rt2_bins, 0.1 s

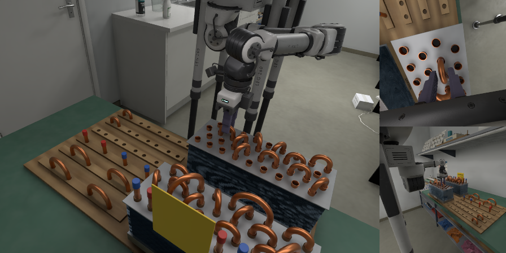R 585 225 201, 0 1 -100, -100 -1 0, 22. Base. Camera 1113 415 596, -69 -41 -59, -55 83 7

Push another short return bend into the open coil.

0 128 125 137 128 128 128 205 128 128 128
